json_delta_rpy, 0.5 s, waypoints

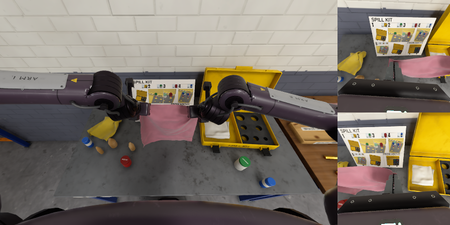R 509 -123 337, 64 8 -76, 12 -99 0, 2. L 508 120 353, 64 -8 -76, -11 -99 0, 2. Base. Head 0 52. Camera 132 0 798, 62 0 -79, 0 -100 0

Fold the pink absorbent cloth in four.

{"right": {"grip": 0.00}, "left": {"grip": 0.00}, "base": {"forward": 0.4, "left": -0.3, "turn_left": 0.0}, "head": {"pan": 0.3, "tilt": -0.1}}
